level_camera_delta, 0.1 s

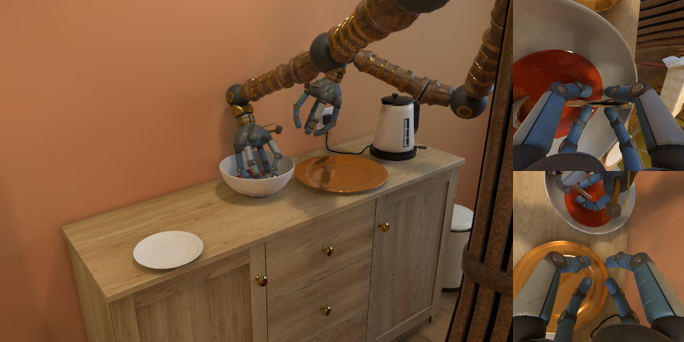R 164 545 1628, -43 90 -5, 7 9 99, 46, tips 0 -33 179, 33 0 179, 0 33 179, -33 0 179. L 3 653 1456, 27 84 -48, 90 -39 -18, 41, tips 0 30 178, 31 0 179, 0 -31 179, -30 0 179. Camera 1526, -1 40 92, 100 3 0

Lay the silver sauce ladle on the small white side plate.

R500500500500500500501t500500500i500500500m500500500r500500500 L501494498499501501499t500500500i500499500m500500500r500500500
